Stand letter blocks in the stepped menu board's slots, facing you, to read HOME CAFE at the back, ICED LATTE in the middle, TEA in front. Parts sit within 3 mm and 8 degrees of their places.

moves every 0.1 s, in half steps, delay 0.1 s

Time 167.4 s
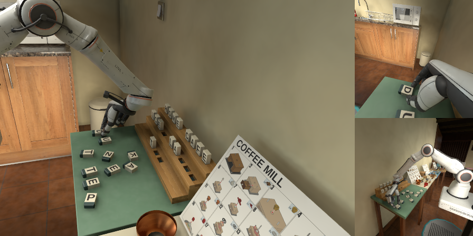C527 R434648501455589491473496596012t522542677i522589678m509562604r486557592l470556583e414524435

R504486496502500494500t501505499i501496499m500500495r500500496l501501497
R512472492504500488500r500500496l500501497
R525460485509498476500m500500496r500501497l500501497
R541456480515498465500m500501497
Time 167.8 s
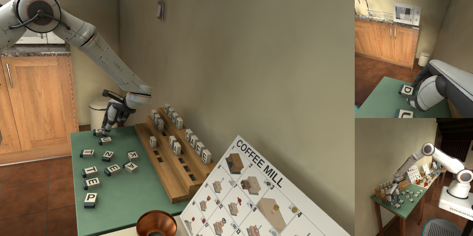C527 R436645501459591492473496596012t522542677i522589678m509562597r486557587l470557578e413521433

R559448472520500453500t500507498i500494498m500501497r499502498
R575446467522500445500t500508498i500493498m500501497r499501497l500501498
R581450463522500445500t500509498i501492498m500501497l500501497
R583456463520500447500i502491498m500501497r500501497
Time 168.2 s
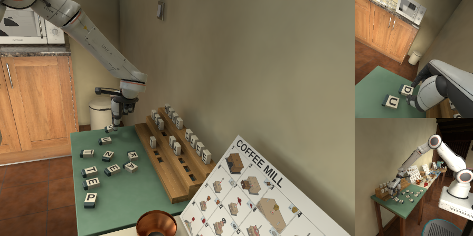C527 R450636496491599505471492595012t522542676i522589678m509563594r486558584l469558576e405506424

R585462463520500449500t501510498i502490498m500501497r500502497
R581468465520500451500l500500499
R577472467518500453500r500502498
R571476471516500455500i501490497
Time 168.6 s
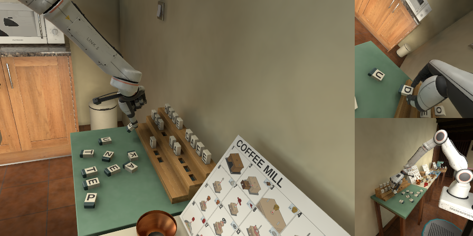C527 R471627489529594520467489594013t521543677i522589678m509564590r486560581l469559573e400498415

R563484474516500457500
R559488476518498457500
R553492476518498455500
R547496478520500453500
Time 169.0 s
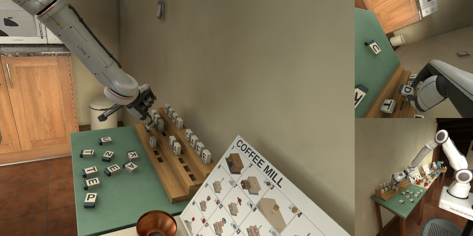C527 R487622484557576531464489592013t521542677i522589678m509564590r486561580l469559573e401498410

R531502483518502457500
R520506489516502461500
R510508494513500466500
R502508496511500474500
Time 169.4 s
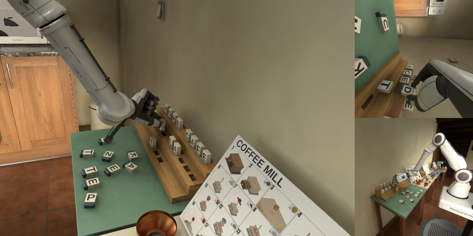C527 R496621481577551539461490591013t521542677i522589678m510564590r486561580l469559573e407502409

R498504498t501509498i501492498m500500499l501501499
R498500500t501508498i500493498
R498500500500500498500t501505499i500496499m500499501r500500501l501500501
R498500500m500499503r500499502l501499502
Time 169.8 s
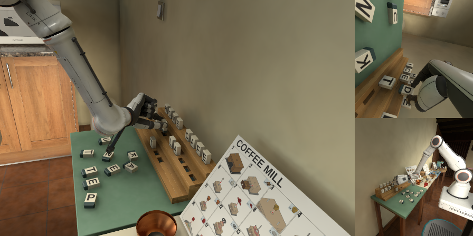C527 R496621480582540541460490591013t522542677i522589678m510564589r486561580l469560572e410505410

Rm500499504r500499503l501498503
Rm500499504r500499503
hold
R498502500500500502500
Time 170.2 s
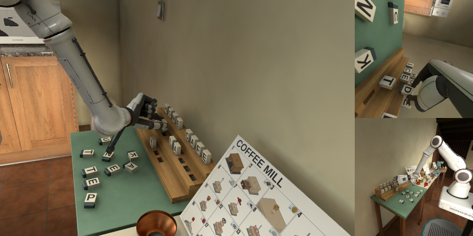C527 R496622481583539540460491591012t522542677i522590678m510563593r486560583l469558575e410505410

R498512502500502502500
R500518504500502502500
R500518502
R500516500t500505499m499500501l500500501
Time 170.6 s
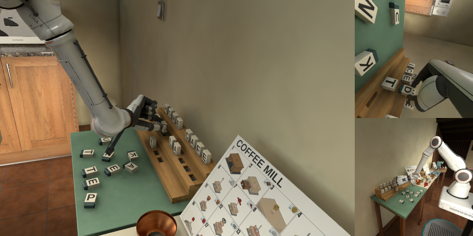C527 R496624481582541540461490592012t522542677i522590678m510562594r486560583l470558575e411507411

R498516500
R498510500
hold
hold
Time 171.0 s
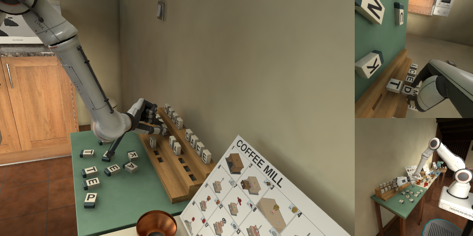C527 R497628482582541540461490591012t522542677i522590678m509562594r486560584l469558576e413509412

R500500498t500504499i500496499
R500502498t500501500i500499500
Rt500499500i500501500
R498498496t500498500i500501500
